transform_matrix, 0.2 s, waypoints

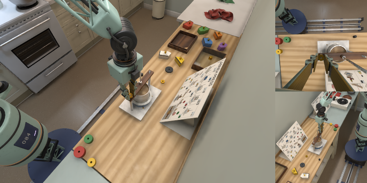R 703 202 1009, -1 0 -100, 64 77 -1, 27. Base. Camera 788 -197 1626, -6 55 -83, 100 6 -3
matrix: -0.768 0.640 -0.006 0.703 0.640 0.768 -0.002 0.202 0.003 -0.005 -1.000 1.009; gripper: 0.027
base: 0.000 0.000 0.000

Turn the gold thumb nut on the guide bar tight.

matrix: -0.503 0.864 -0.001 0.704 0.864 0.503 -0.002 0.201 -0.001 -0.002 -1.000 1.010; gripper: 0.019
base: 0.000 0.001 0.000
